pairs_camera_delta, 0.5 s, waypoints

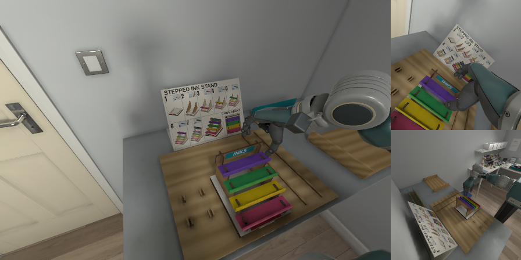R 176 33 426, -7 72 69, -48 -63 61, 69, tips 15 5 124, 23 89 125, 6 89 125, -9 40 66, -21 39 59. Base. Head -21 40. Camera 561, 0 -77 -64

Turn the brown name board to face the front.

done
